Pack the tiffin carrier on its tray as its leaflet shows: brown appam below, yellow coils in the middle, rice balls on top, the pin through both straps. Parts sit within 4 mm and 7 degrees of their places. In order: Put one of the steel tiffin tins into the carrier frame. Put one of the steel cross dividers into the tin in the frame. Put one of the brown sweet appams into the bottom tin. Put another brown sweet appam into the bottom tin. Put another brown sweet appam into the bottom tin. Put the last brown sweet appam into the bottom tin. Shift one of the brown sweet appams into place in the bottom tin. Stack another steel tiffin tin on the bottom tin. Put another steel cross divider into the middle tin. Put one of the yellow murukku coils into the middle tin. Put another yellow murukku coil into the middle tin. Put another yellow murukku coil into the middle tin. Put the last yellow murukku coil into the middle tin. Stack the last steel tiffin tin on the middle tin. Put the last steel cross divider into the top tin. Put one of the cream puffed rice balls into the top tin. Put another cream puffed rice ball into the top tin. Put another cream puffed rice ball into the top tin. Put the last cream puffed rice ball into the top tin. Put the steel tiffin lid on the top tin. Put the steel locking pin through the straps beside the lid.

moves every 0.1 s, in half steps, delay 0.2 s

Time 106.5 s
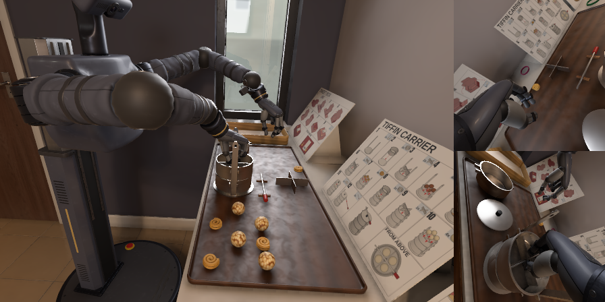C523 R509593432513598489576497565000t515538624i516557625m507545563r490543556l478542551e466523346 L546582483500600500416500554015t515468625i524438626m506438625r490460566l479461560e474515556

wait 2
R498502500
R496504501500500502500t502512496i502488496
Rt501504499i501496499
Rt500499500i500501500
Rt500498500i500502500
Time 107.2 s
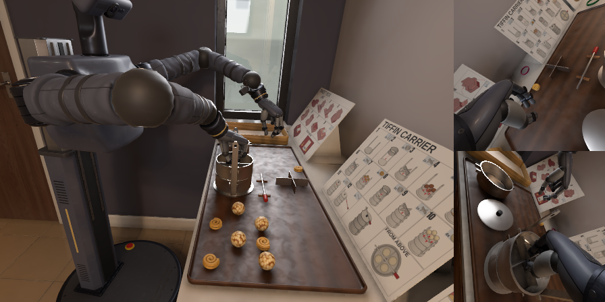C523 R508594432513599489576497565000t516538624i516557625m507545563r490543556l478542551e466523346 L546582483500600500416500554015t515468625i524438626m506438625r490460566l479461560e474516556

Rt500497500i499503500
hold
hold
Rt500498500m500500502r500499502l500499502
Rm500498507r500498506l500498505
Rt500498500m500499504r500499504l500499504
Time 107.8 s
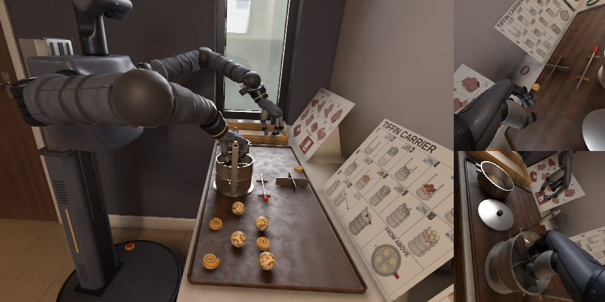C523 R508594432513599489576498565004t515534624i516561625m507545563r490543556l478541551e466523346 L546582483500600500416500554015t515468625i524438626m506438625r490460566l479461560e474516556

Rm500499506r500497504
Ri500501500m500501504r500498504l500500502
hold
Rm499500502
Rm499500502r500500502l501500502
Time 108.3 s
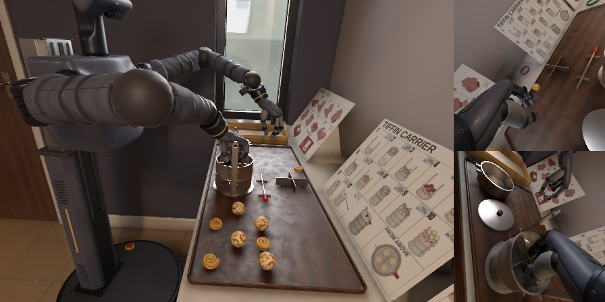C523 R508594432513599489576498565006t515532624i516562626m506544572r490539564l478540557e466523346 L546582483500600500416500554015t515468625i524438626m506438625r490460566l479461560e474516556

R500494500
R500466500m500500502r500501501
R495436497t500495500i499504500r500501501l500499501
R475422486t500487500i499512500
R450426475500498502500t500485500i500514500
R429454459503498504500e452468450
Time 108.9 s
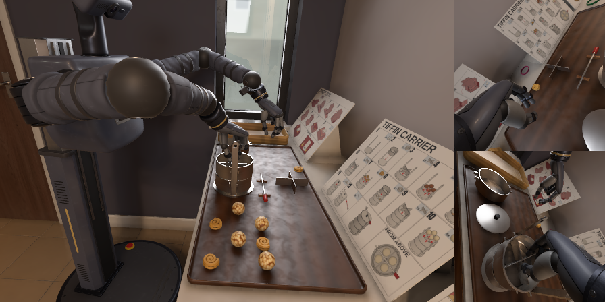C523 R506583431513599489576497565013t515527624i515567626m506544574r490540566l479539559e463517343 L546582483500600500416500554015t515468625i524438626m506438625r490460566l479461560e474516556

R418488444503498504500i500505500e443490436
R429514426505500505500e428510422
R449530412505500505500
R473540403505498505500
R493548401503498506500
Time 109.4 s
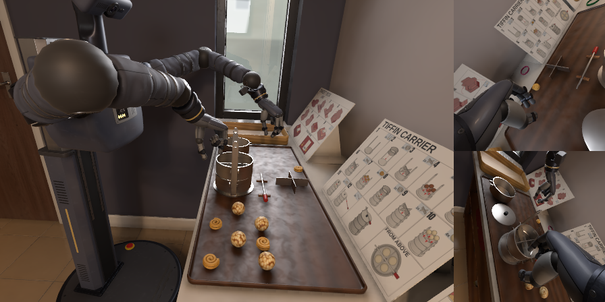C523 R488580415510599493576497565029t515516624i515577626m506544574r490540566l478539559e445516325 L546582483500600500416500554015t515468625i524438626m506438625r490460566l479461560e474515556

R510550402503498506500
R520552404503498506500
R527552409503500504500e442522472
R529552417503500504500
R521548439
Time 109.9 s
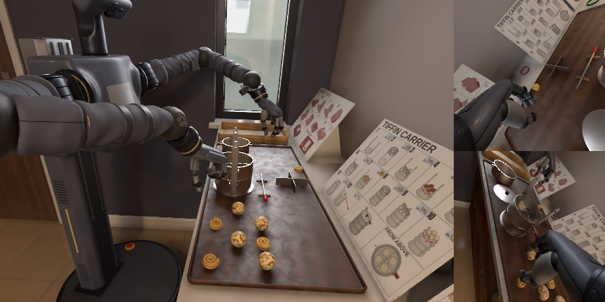C523 R491593389506600496575498566029t515516624i515577626m506544574r490540566l478539559e424526311 L546582483500600500416500554015t515468625i524438626m506438625r490460566l479461560e474515556

R513542463
R505524485500500500500
hold
R500500500
hold
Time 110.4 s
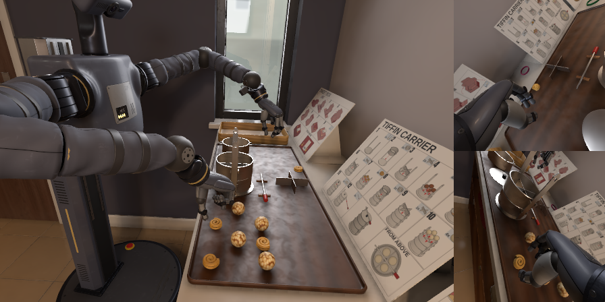C523 R494602380505600497575498567029t515516624i515577626m506544574r490540566l478539559e421529310 L546582483500600500416500554015t515468625i524438626m506438625r490460566l479461560e474515556

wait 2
R500518502
R500536502
R502544500
R502538498
R500522500
